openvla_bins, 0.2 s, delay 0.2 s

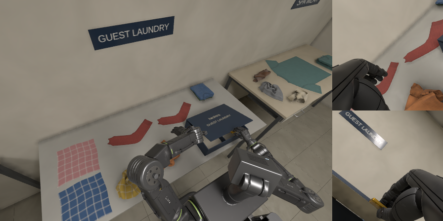R 485 148 1073, -47 -19 86, -23 -92 -33, 3, tips 13 29 105, 17 44 105, 4 45 105, -11 43 101, -23 45 91. L 86 156 881, -5 64 77, 49 69 -54, 81, tips 13 10 103, 18 -89 104, 3 -90 105, -11 -90 102, -24 -88 86. Base. Camera 1116, 5 -64 -77

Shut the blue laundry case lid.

129 144 143 134 123 132 0 128 128 128 128 128 128 128 128 128 128 128 128 128 128 128 128 128 128 128 128 128 255 128 128 128 128 128 128 128 128 128 128 128 128 128 128 128 128 128 128
